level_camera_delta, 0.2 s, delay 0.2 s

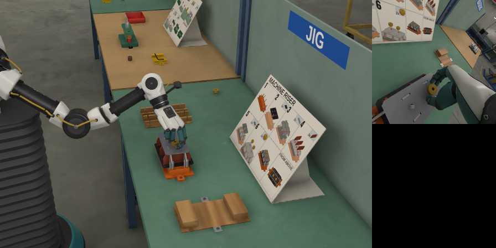R -32 861 1366, -1 100 1, 66 1 -75, 32, tips 15 23 125, 24 70 126, 6 69 125, -10 42 58, -22 41 52. Base. Camera 960, 0 50 87, 100 -1 0

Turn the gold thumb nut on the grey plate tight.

R501500499501403499499t500501500i500500500m500500500r500499505l501498505 B500500500
